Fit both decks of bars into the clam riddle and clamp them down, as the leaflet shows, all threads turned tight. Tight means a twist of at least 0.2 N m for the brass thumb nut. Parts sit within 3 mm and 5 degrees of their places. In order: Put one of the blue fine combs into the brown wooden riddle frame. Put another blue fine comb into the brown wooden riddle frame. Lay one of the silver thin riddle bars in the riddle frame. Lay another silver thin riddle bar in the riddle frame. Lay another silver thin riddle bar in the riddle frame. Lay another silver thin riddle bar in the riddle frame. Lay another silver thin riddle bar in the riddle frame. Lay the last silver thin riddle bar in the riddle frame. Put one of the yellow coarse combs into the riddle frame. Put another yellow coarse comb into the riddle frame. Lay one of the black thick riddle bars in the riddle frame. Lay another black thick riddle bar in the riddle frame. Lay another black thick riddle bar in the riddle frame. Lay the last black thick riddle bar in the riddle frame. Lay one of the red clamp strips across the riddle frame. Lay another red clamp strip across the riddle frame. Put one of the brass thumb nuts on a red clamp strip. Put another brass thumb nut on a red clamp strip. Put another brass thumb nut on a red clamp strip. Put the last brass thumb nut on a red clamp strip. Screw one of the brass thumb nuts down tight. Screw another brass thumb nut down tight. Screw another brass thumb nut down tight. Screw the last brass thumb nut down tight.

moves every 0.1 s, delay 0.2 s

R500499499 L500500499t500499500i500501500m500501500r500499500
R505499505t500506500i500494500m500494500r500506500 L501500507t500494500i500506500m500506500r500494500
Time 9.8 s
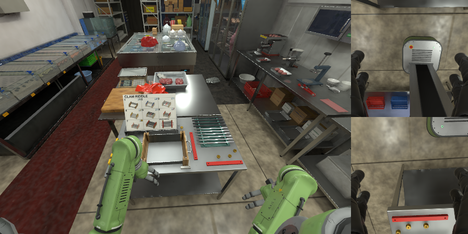C542 R600674295500600500400500498126t518426647i518574647m482574647r482426647e547634244 L459654311500600500600500502126t518574647i518426647m482426647r482574647e449618240 E499542

R514500514t500512500i500489500m500489500r500511500e514496514 L502499520t500488500i500512500m500512500r500488500
R523500523t500511500i500489500m500489500r500511500e522496521 L504499532t500489500i500511500m500511500r500489500
R529500529t500509499i500490499m500490499r500510499e527496527 L506500540t500491500i500511500m500511500r500489500
R531500531t500506500i500489500m500489500r500511500 L507500544t500494500i500511500m500511500r500489500
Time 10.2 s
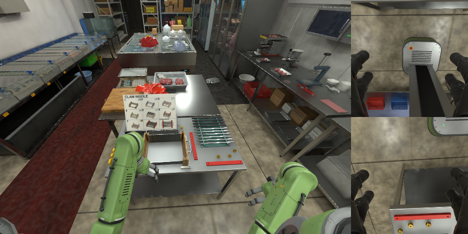C542 R604674299500600500400500498113t518436647i518565647m482565647r482435647e551634247 L460654318500600500600500502113t518564647i518436647m482436647r482564647e450618245 E499542

R530499531t500505500i500489500m500489500r500511500 L506499544501499500500t500495500i500511500m500511500r500489500
R516497532502494499500t500505500i500488500m500488500r500512500 L498499540501492500500t500495500i500511500m500511500r500489500e503497537
R495494533504484498500t500507500i500489500m500489500r500511500 L487500534502482500500t500493500i500511500m500511500r500489500e499495529
R474492531506477497500t500508500i500489500m500489500r500511500 L477501524502475500500t500492500i500511500m500511500r500489500e496496519
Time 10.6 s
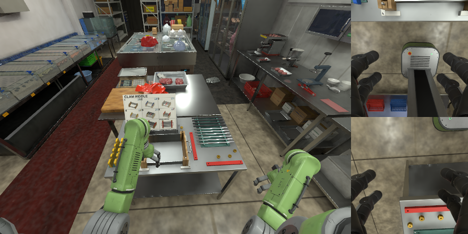C542 R616674312499600499400499497092t518444647i518551647m482551647r482448647e563631258 L462654335500600498600501504091t518556647i518449647m482449647r482551647e452617262 E499542

R459492527506473497500t500508500i500488500m500488500r500512500 L471502513502471500500t500492500i500511500m500511500r500489500e493499511
R453492524506472497500t500509500i500488500m500488500r500512500 L469502506502469500500t500491500i500512500m500512500r500488500e492501505
R452492524506472497500t500509500i500488500m500488500r500512500 L471502504501469500500t500491500i500512500m500512500r500488500e492502504
R453492524506472496500t500509500i500488500m500488500r500512500 L472503504501469500500t500491500i500512500m500512500r500488500e492500504
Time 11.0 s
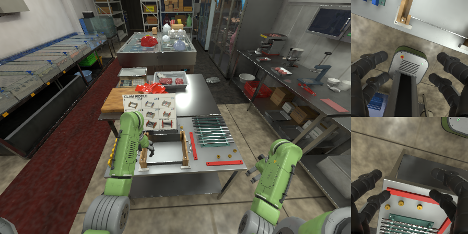C542 R602671327502600508410505458064t518455647i518536647m482536647r482464647e560632261 L451655345500600499588500547065t518545647i518464647m482464647r482536647e450615272 E499542

R454493525506473495500t500511500i500487500m500487500r500513500 L472503504501469500500t500489500i500513500m500513500r500487500
R453494522505473495500t500512500i500489500m500489500r500511500 L472502504500469501500t500488500i500512500m500512500r500488500
R451493519505473495500t500512500i500494500m500494500r500506500 L472503504500470501500t500487500i500506500m500506500r500494500
R449493515505473495500t500512500i500496500m500496500r500504500 L471503503500470500500t500487500i500504500m500504500r500496500
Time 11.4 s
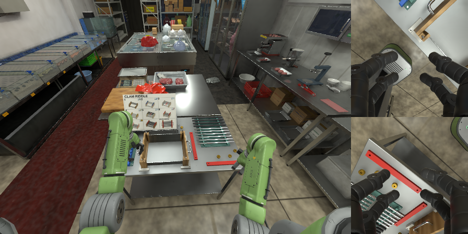C542 R584668337504599516431514429040t518467647i518523647m482523647r482477647e555633260 L441656347500600500562500578040t518533647i518477647m482477647r482523647e447615273 E499542

R449492512505473494500t500503499i500494498m500494498r500506498 L471502503501469500500t500496499i500507498m500507498r500493498
R456493508504476494500t500510496i500482493m500482493r500518493 L471502503501469501500t500489496i500519493m500519493r500481493e490501507
R465495505503482495500t500505500i500501500m500501500r500499500 L472503502500470501500t500497499i500502499m500502499r500498499e490499507
R479497503502489498500t500506499i500494498m500494498r500506498 L472503502500470500500t500492498i500506498m500506498r500494498
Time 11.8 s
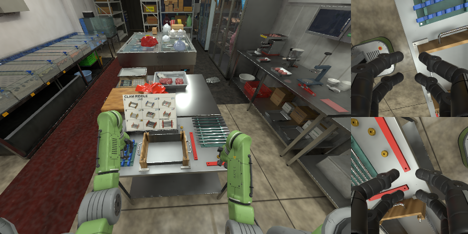C542 R563666344506597524467524409021t518478646i518515646m482515646r482485646e550633258 L428657349500600500520500598019t518521646i518486646m482486646r482514646e443617276 E499542

R492499501501495500500t500512496i500487494m500487494r500513494 L473502503500469500500t500502502i500490503m500490503r500510503
Rt500499501i500506502m500506502r500494502 L473501503500469501500
L473502503501470501500
L472503502501470501500m500497501r500503501
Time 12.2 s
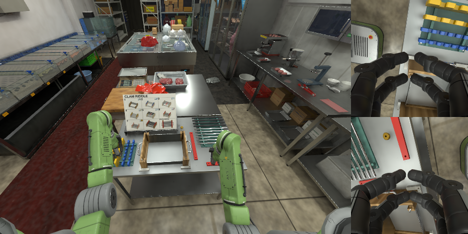C542 R555665346506596527481527406000t518489644i518504642m482507643r482493643e549634257 L415659351500600499468501595014t518516646i518486645m482486646r482514646e437618281 E499542

L472502501500469500500
L472502502500469500500
L472502502500469501500
L473502502500470501500
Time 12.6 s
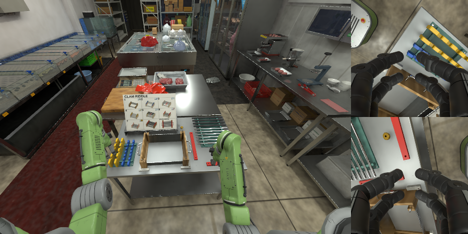C542 R555665346505596527480527406017t518483646i518516646m482516646r482484646e549634257 L404660352501600500433501574018t518517647i518483646m482483647r482517647e432619283 E499542

L473502502501470501500
L476502502501473500500
L480501501501478500500
L487500500500485501500
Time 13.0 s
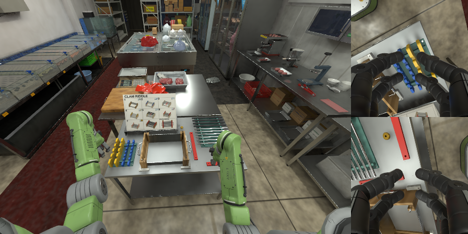C542 R555665346505596527480527406017t518483646i518517646m482517646r482483646e549634257 L392662354500600500407500537018t518517647i518483646m482483647r482517647e426620287 E499542

hold
hold
hold
hold
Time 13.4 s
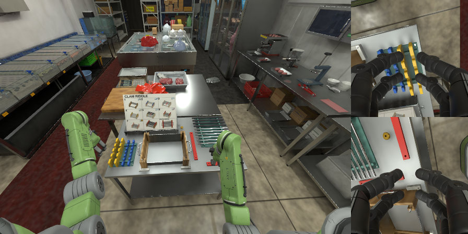C542 R555665346505596527480527406017t518483646i518517646m482517646r482483646e549634257 L387662354500600499402500520018t518517647i518483646m482483647r482517647e423620289 E499542

hold
R501499498 L501498499
L501498498
hold
hold
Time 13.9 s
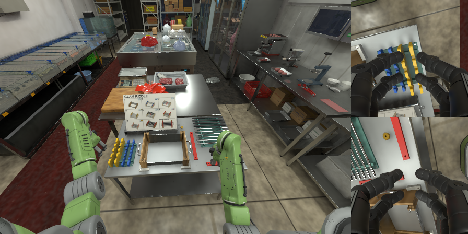C542 R555665345505596527480527406017t518483646i518517646m482517646r482483646e549634257 L387662354500600500402500521018t518517647i518483646m482483647r482517647e423620289 E499542

hold
B502498501
L501499499 B507491505
B513483510
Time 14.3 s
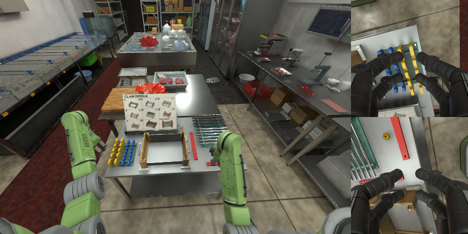C542 R556665345505596527480527406017t518483646i518517646m482517646r482483646e549634257 L387662354500600500402500521018t518517647i518483646m482483647r482517647e423620289 E499542

B520474515
B527467519
B533460523
B536455527
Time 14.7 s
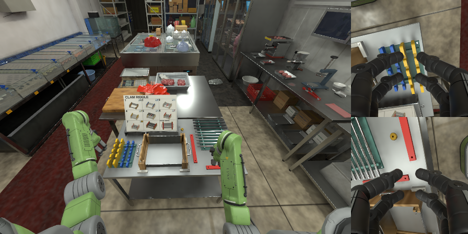C542 R557664346506596527480528406017t518483646i518517646m482517646r482483646e551634259 L389662355500600500402500521018t518517647i518483646m482483647r482517647e425620291 E499542

B539452529
B542450530
B543448531
B542449531
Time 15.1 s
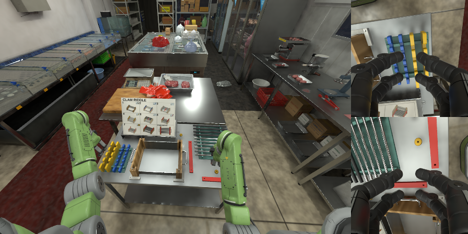C542 R555665346505596527480527406017t518483646i518517646m482517646r482483646e546634255 L387662354500600499402500521018t518517647i518483646m482483647r482517647e421620288 E499542

B540451529
B537454527
B534458525
B529465521
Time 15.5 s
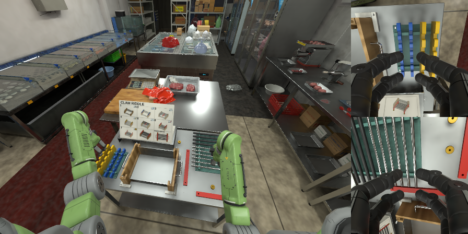C542 R555665345505596527480527406017t518483646i518517646m482517646r482483646e546633254 L387662354500600499402500521018t518517647i518483646m482483647r482517647e421620287 E499542

B523472517
B516479512
B509487507
hold
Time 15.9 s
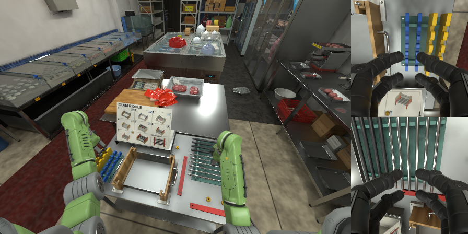C542 R555665345505596527480527406017t518483646i518517646m482517646r482483646e546633254 L387662353499600499402499521018t518517647i518483646m482483647r482517647e421620287 E499542

hold
hold
hold
hold
